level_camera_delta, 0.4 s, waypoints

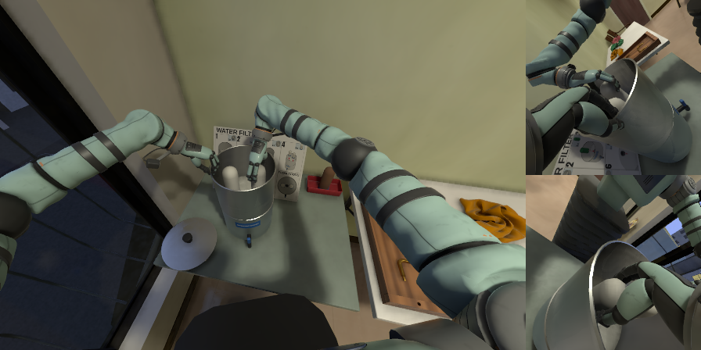R -12 432 412, 0 100 0, -43 0 -90, 49, tips 13 8 105, 18 70 106, 4 70 106. L -160 400 386, 14 99 2, -98 14 -16, 0, tips 13 -35 104, 18 -44 104, 3 -43 105. Base. Camera 728, 1 73 68, 100 -1 0

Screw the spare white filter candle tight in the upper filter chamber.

R502501500500584500481t503536491i499477495m500487497 L501500500t505462474i498527482m502519487 B500500500
